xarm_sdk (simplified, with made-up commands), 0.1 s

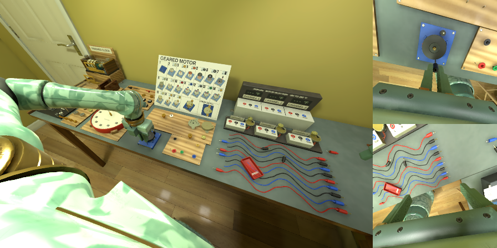R 519 -355 232, 0 0 -100, 0 -100 0, 110. L 340 369 62, 0 0 -100, 17 -98 0, 11. Base. Camera 148 39 529, 58 33 -74, 49 -87 0
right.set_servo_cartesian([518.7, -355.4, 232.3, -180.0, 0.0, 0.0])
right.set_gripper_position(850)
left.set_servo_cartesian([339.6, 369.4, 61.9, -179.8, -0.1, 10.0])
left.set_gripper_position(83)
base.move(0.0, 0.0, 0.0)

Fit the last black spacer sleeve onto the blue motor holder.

right.set_servo_cartesian([518.7, -355.4, 232.2, -180.0, 0.0, 0.0])
left.set_servo_cartesian([339.9, 369.9, 56.5, -179.8, -0.2, 10.0])
left.set_gripper_position(0)
base.move(0.1, 0.0, 0.0)
